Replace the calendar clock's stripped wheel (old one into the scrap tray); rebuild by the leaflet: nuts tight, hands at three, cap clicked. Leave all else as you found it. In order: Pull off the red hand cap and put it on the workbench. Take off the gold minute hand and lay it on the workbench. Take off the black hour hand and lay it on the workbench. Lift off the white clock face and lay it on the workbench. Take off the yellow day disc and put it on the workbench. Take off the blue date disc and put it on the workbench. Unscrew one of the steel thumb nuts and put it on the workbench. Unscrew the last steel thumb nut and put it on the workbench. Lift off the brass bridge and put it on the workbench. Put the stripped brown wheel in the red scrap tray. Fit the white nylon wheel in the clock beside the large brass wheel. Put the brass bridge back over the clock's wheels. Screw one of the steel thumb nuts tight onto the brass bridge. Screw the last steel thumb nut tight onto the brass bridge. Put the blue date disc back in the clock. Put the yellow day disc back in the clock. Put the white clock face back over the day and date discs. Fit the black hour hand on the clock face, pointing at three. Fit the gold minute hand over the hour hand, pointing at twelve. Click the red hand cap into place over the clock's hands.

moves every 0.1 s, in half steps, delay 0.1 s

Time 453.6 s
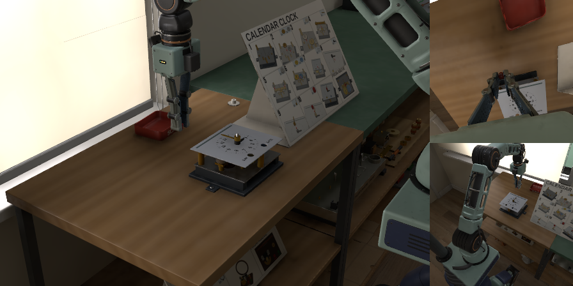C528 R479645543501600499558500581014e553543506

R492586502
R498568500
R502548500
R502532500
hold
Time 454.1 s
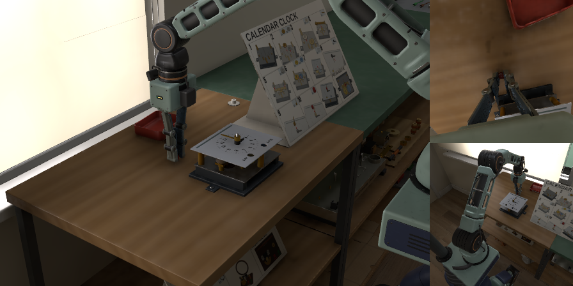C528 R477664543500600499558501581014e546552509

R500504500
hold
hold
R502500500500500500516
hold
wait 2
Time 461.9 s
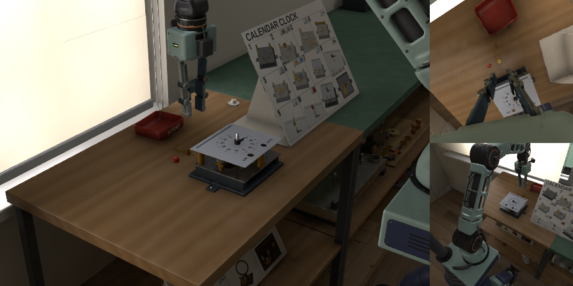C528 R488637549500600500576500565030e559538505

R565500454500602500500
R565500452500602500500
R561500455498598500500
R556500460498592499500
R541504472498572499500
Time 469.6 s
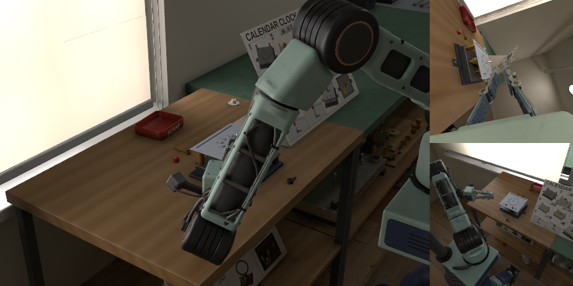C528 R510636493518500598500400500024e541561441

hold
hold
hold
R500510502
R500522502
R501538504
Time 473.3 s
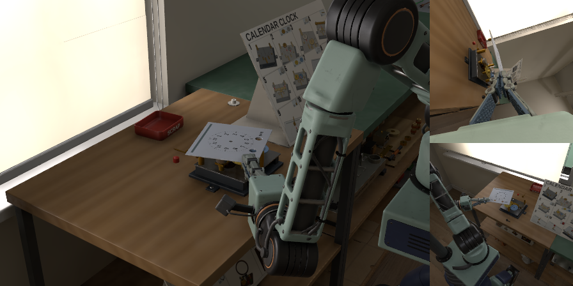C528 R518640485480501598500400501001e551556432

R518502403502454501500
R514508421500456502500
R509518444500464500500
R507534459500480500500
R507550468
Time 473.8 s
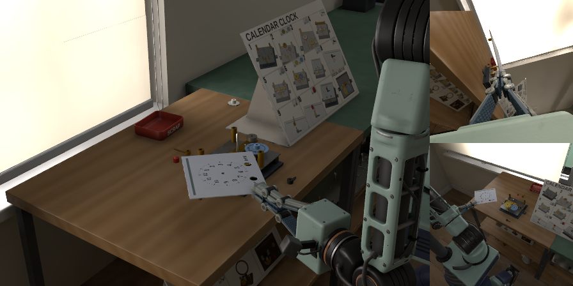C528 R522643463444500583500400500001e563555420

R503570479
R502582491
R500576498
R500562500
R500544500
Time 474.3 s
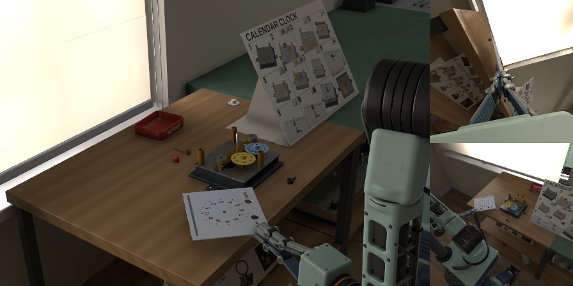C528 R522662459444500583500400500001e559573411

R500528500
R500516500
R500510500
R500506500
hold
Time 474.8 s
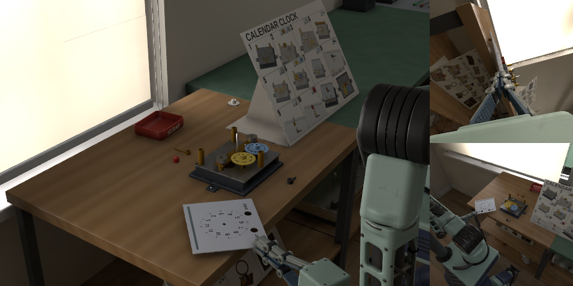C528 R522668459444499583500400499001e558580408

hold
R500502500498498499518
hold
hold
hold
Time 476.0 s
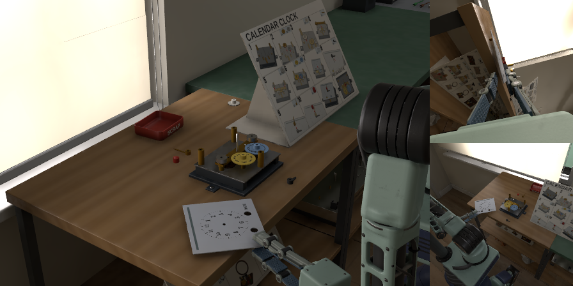C528 R523668459443500582500400500024e558580408

R527498459
R528490461
R521480468498502500504
R514468480492506500500
R506456492484510502500
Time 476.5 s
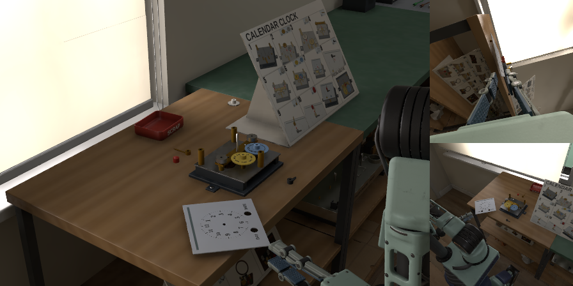C528 R530666449443501582500400501025e563578405

R502432500478514501500
R500412502473516500500e508382576
R497404513471516501500
R496414526473518500500
R495438532476516502500
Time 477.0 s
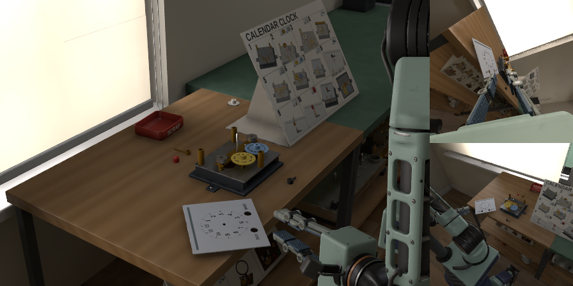C528 R530647449454520586501403523028e566551422

R492464537476516502500
R489480550465522500500
R487486567455528500500
R482494591447532500500
R478500606443532501500
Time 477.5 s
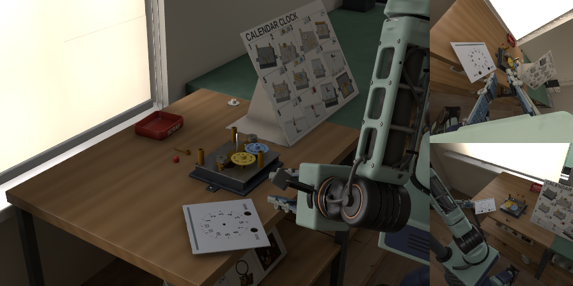C528 R528636462471547583509415552028e574530447

R478502614443532501500
R480502614440534500500
R480502614440534500500
R477502612441534502500
R476502608445532501500
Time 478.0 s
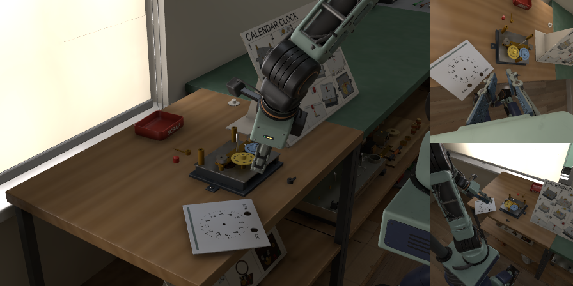C528 R522637492494586550532454583028e591519473

R479500602449530502500
R484502580455526502500
R489504558462520503500
R491510539474512502500
R493520530488508501500
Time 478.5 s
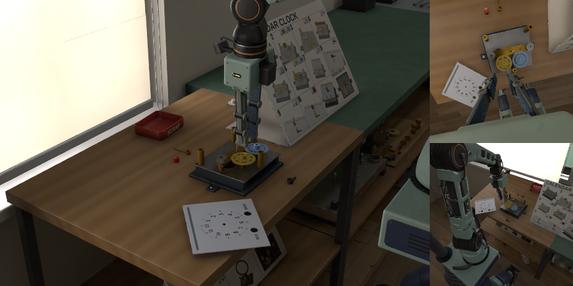C528 R516637516500600506555495583028e586521484

R494538520496504499500
R496552511
R499552506
R500540500500498502472
R500522498
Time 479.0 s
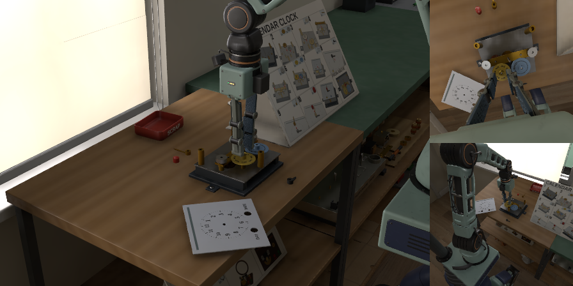C528 R515648522501600500559500581028e577524489

hold
R500500500
hold
hold
hold
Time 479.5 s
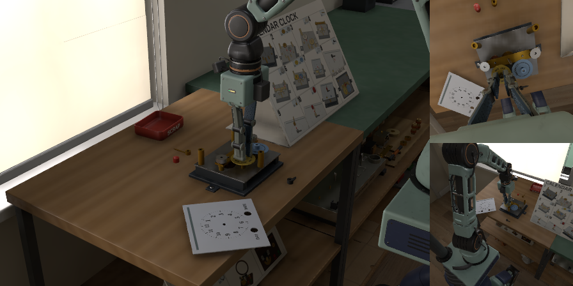C528 R515651522500600500558500582013e575525490

hold
R500482498
R501466498
R510458491
R524464482
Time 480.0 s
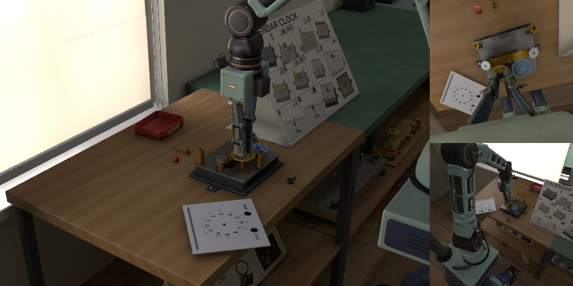C528 R515647521500600500558500582013e578524489

R549478464
R564494450
R561508453
R545522467
R524550482
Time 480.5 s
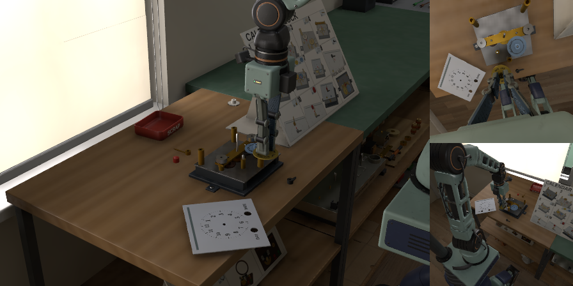C528 R528643512499600500558500582013e592519483

R509576494
R502582500
R500568500
R500550498
R498532500
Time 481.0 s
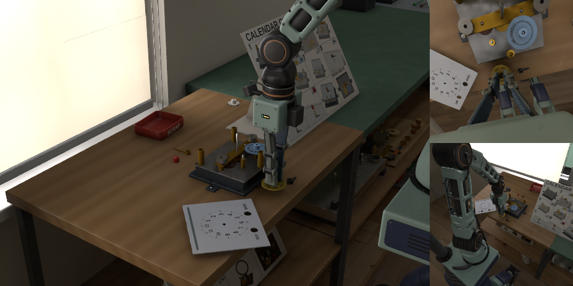C528 R531661509501600500558500581013e582522486

R500514500
hold
hold
R500504500500500500515
hold
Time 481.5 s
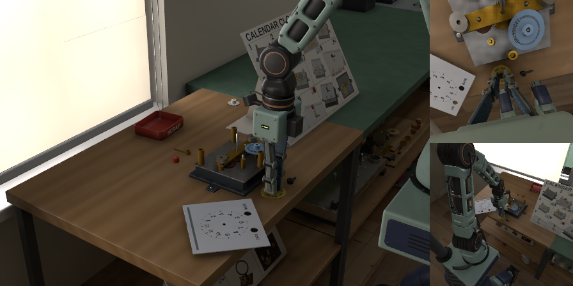C528 R531664509500600500558500581013e578523487

hold
hold
hold
hold
R500488500
R500472500
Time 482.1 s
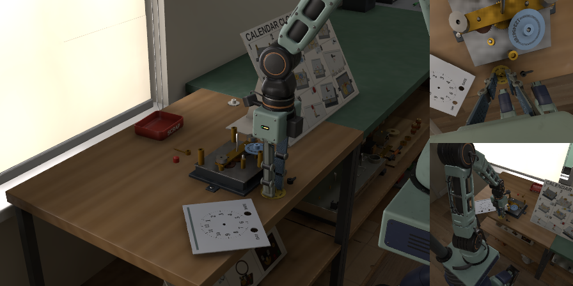C528 R531665509500600500558500581027e578523487

R499444504
R496424511
R491422531
R484432553
R474460580
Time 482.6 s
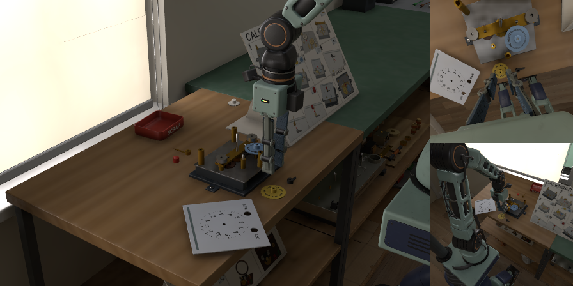C528 R530649512500600500558500582028e589520485

R470488591
R475508578
R482516556502502500500
R492522527
R497524507
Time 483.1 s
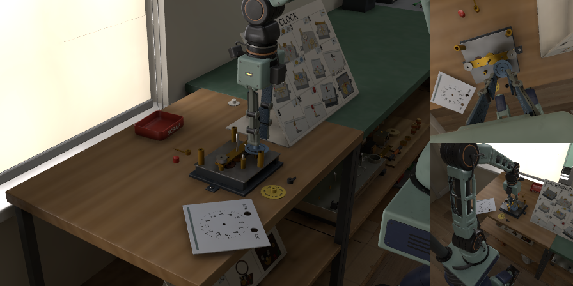C528 R523646532500600499558500581028e581523491

R500520500
R500514500500500500472
R500508500
hold
hold
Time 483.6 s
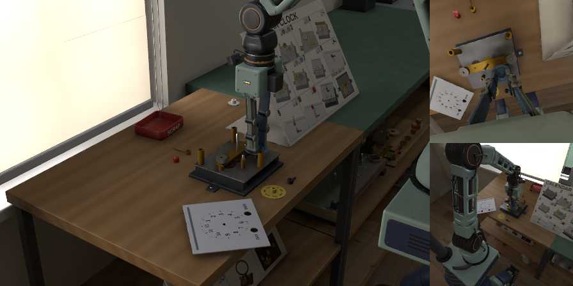C528 R523651533500600500558500581018e578524493

hold
hold
hold
hold
R500482500
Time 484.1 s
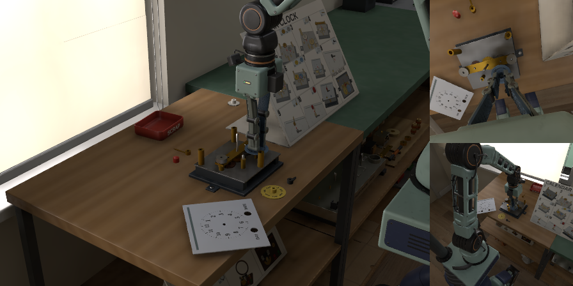C528 R523651533500600500558500581013e578524493

R502466500
R513456501
R530456505
R560470510
R586492515
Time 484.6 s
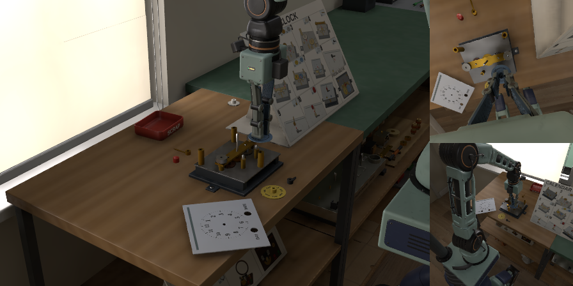C528 R526642533500600500558500581013e585522490

R592516515
R583536513
R560562510
R537582508
R515578503
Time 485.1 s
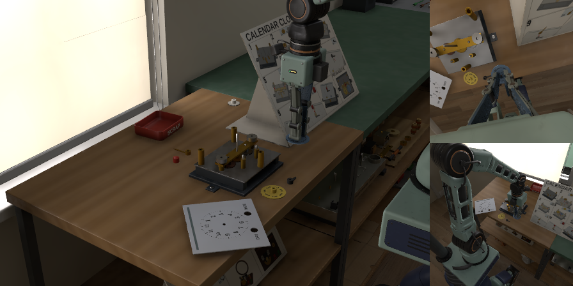C528 R548648537500600499558501581013e593520490

R504564499
R500544500
R500530500
R500516500
R500504500
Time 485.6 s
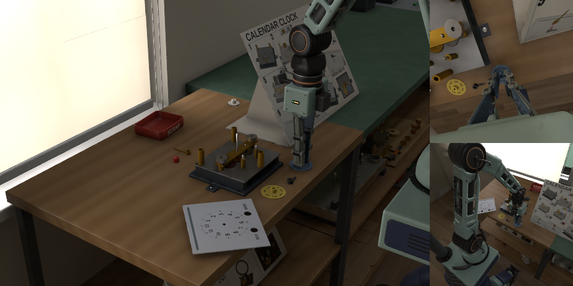C528 R550664537501600500559500581013e583523497

hold
hold
R500504500500500500515
hold
hold
hold
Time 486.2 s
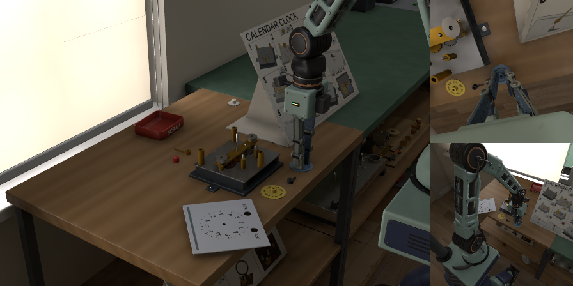C528 R550665537500600500559500581026e583524497

hold
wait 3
R500490500
R500474500500500500506
R497446503
R492428502
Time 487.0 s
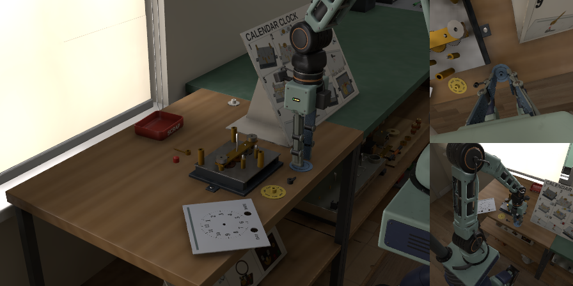C528 R550661537500600500558500581033e585523496

R484434504500504500500
R479454505500516500500
R477470506500550500500
R477480506500582500500
R475486506500598500500
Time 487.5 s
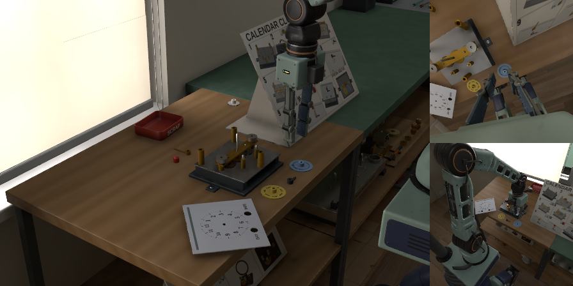C528 R545647538500600500578500563034e592520490

R473488508500602500500
R471492509500604502500
R467496508499604502500e470506497
R465496508499604502500e464508496
R463498509500604500500
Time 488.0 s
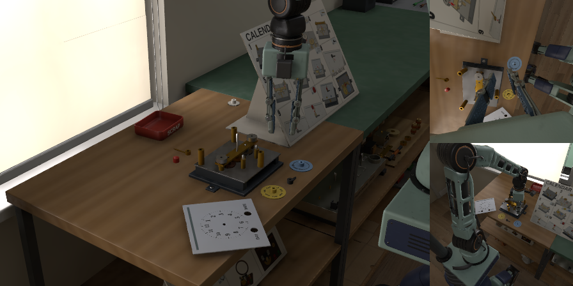C528 R537644541500600500596500471034e586521490

R467500508500606500500
R469502507500604502500
R471502509500604502500
R473502506500602500500
R479502505500596500500
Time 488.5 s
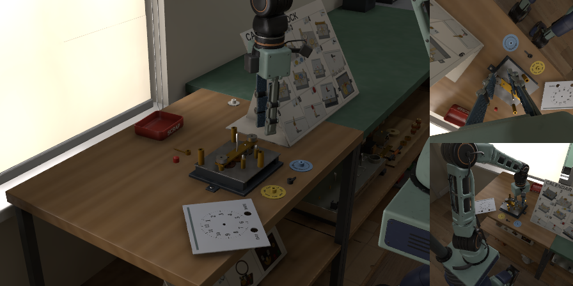C528 R528645543500600500527500404034e576524489

R481504505500584500500
R477510506500552502500
R471516509
R481520505502502500500
R494522501
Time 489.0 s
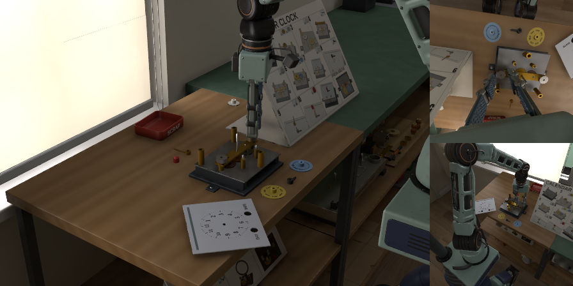C528 R521647545500600500477500403034e568528488

R500520500
R500516500500500500466
R500510500
hold
hold
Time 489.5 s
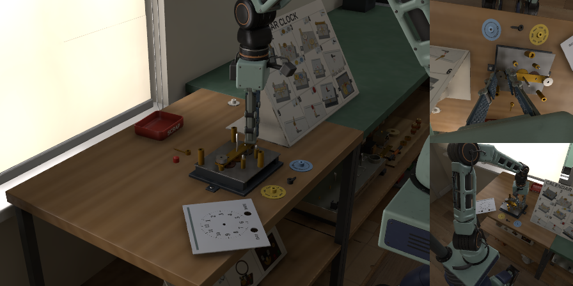C528 R521651545500600501477501403023e565530488

hold
hold
hold
hold
R500498498498466500500
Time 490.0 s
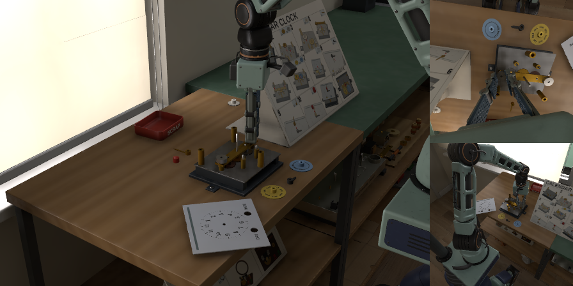C528 R521651545500600501477501403022e565530488

R500498498498430500500
R500498498500406500500
R500498498500392500500
R500498498500386500500
R500498498500386498500
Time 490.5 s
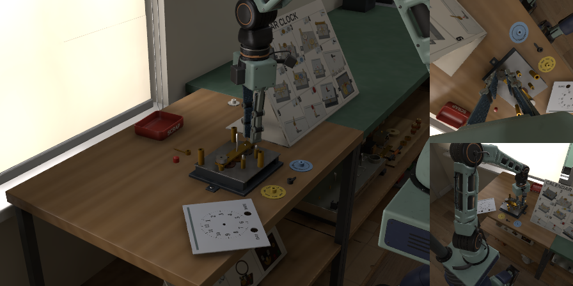C528 R521651545500600500552500414022e568528492

R500498498500388498500
R500498498500386500500
R500498498500384500500
R500498498500386498500
R500498498500386498500
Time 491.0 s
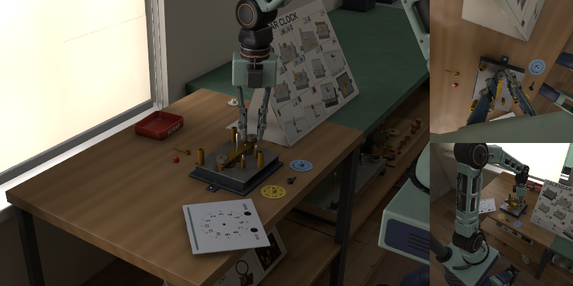C528 R521651545500600500600500505022e573527497

R500498498500386498500
R500498498500386498500
R500498498501386498500
R500498498501386498500
R500498498501386498500
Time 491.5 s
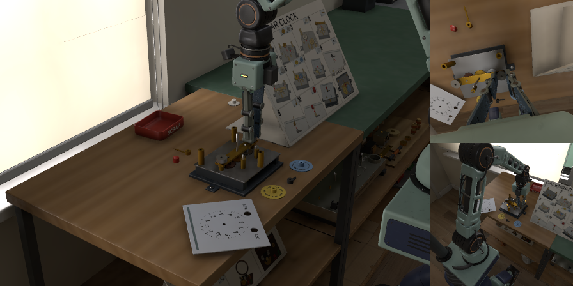C528 R521651545499600500542500591022e577527502

R500498498501388498500
R500498498500386498500
R500498500500386498500
R500498500500386500500
R500498500500388500500
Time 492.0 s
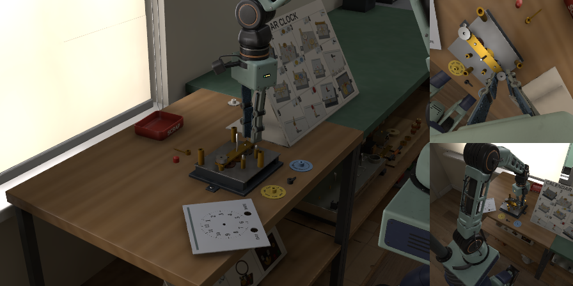C528 R521651545500600500439500579022e580527507

R500498500501388498500
R500498500501386498500
R500498500500386498500
R500498500500388498500
R500498500500388498500
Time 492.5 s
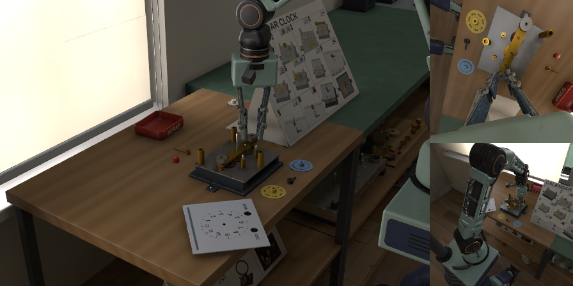C528 R521651545500600500401500484022e584528512

R500500500500386498500
R500500500500390498500
R500500500500412498500e520510530
R500500500500436498512e529518544
R500500500500466500500e525516537
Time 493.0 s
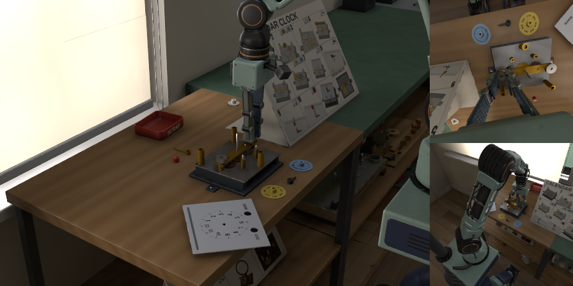C528 R521651545500600500456500410022e588530519

R500500500500488500500
hold
hold
R500500500500502500500
R500500500
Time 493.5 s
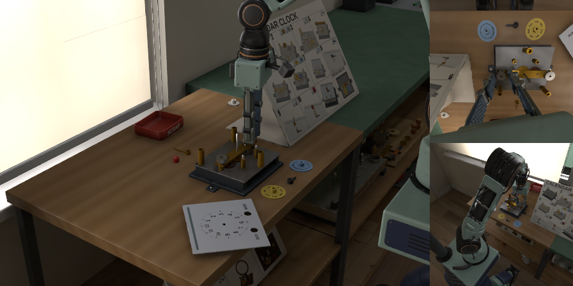C528 R521651545500600500465500406034e592532524

hold
hold
R500500500500534500500e504504507
R500500500500568500500
R502500501500590502500
R500500498500604502500
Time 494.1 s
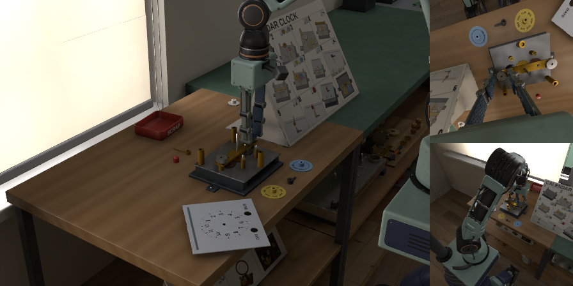C528 R521651545500600500436500423034e591532524

R500500500500610502500
R500500500500610500500
R500498500500612500500
R498498500500610502500
R500500500500610502500
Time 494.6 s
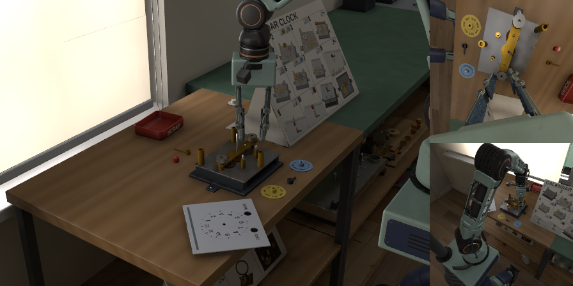C528 R521651545500600500402500517034e587529516

R502500500500612502500
R500500500498612500500
R500500500498610500500
R500500500500610500500
R500500498500612502500
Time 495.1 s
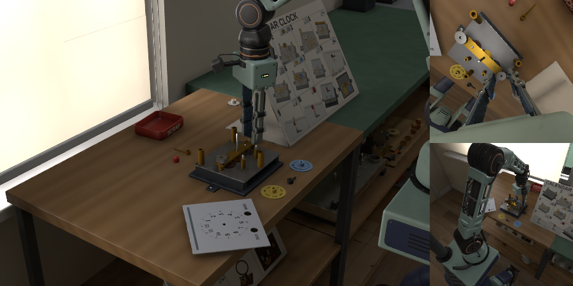C528 R521651545500600500467500595034e583528510

R500500500500610502500
R500500500500612500500
R500500500500610500500
R500500500500610500500
R500500500500610500500
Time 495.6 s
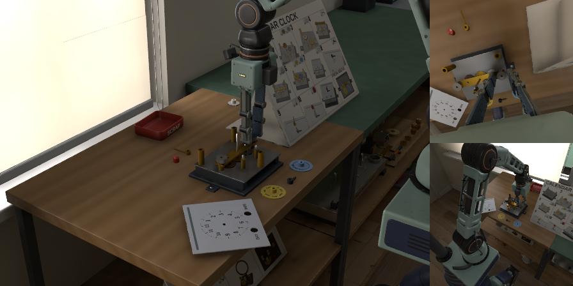C528 R521651545500600500566500575034e579527505

R500500500500612502500
R500500500500612502500
R500500500499610502500
R500500500498612500500
R500500500500612500500
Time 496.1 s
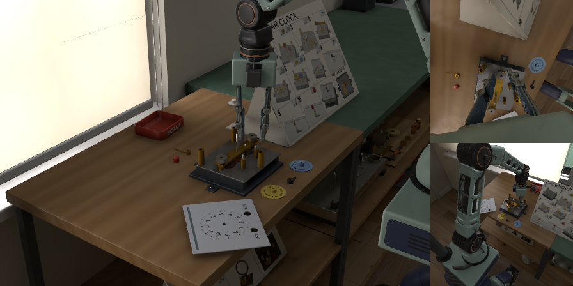C528 R521651545500600500598500480034e575527500

R500500498500612500500
R500500498500610500500
R500500500500612500500
R500500500500610502500
R500500500500610502500
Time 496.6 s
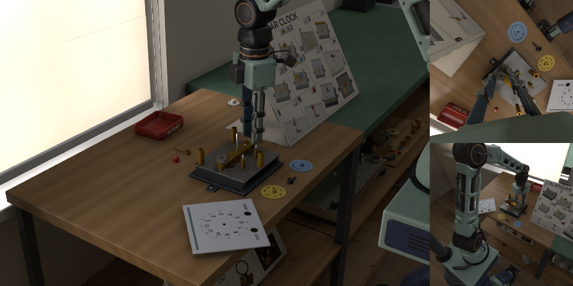C528 R521651545500600500529500404034e571528496

R500500500500610500500
R500500500500610500500
R500500500500606500500e477508475
R502502500500588500500e467514465
R500502498500562500466e454520451
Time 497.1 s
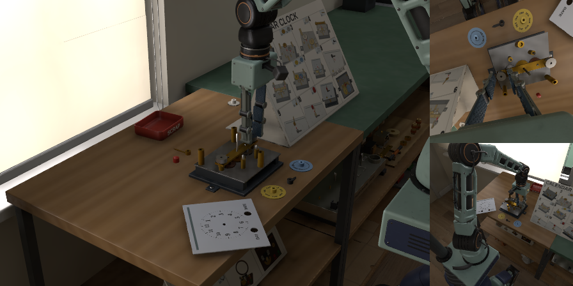C528 R521651545500600500434500425034e567529490

R500500498500534500500e464518461
hold
hold
hold
hold
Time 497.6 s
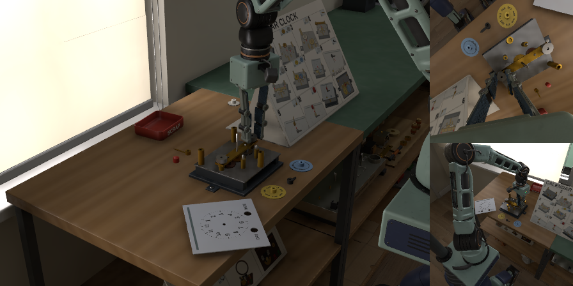C528 R521651545500600500419500441024e560532483

hold
hold
R498500500500466500500e495502495
R498500500500432500500
R498500500500408500500
R498500499500394500500
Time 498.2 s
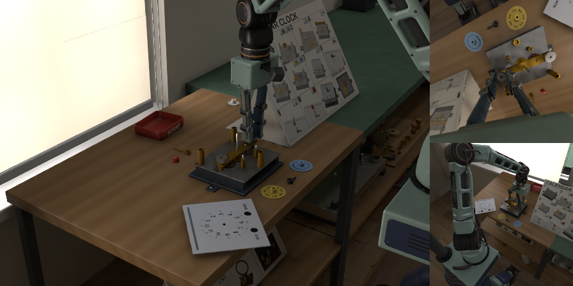C528 R521651545500600500436500423024e560532483

R498500499500386500500
R498500499500386500500
R497500497500386500500
R497498497500388500500
R497498497500386500500
